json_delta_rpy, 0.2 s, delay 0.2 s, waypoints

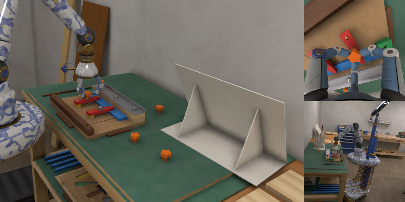R 436 68 73, 1 0 -100, 85 53 1, 29, tips 0 -22 131, 21 11 132, -19 11 131. Base. Camera -132 -1052 593, 59 71 -39, 79 -61 8

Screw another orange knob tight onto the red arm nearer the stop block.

{"arm": {"position": {"x": 0.7, "y": 0.5, "z": -0.1}, "rotation": {"roll": 0.2, "pitch": -0.1, "yaw": -52.9}, "grip": 0.10, "thumb": {"thumb_x": 0.0, "thumb_y": 6.6, "thumb_z": -3.4}, "index": {"index_x": -12.4, "index_y": -4.0, "index_z": -6.1}, "middle": {"middle_x": 9.4, "middle_y": -5.8, "middle_z": -6.4}}, "base": {"forward": 0.0, "left": 0.1, "turn_left": 0.0}}
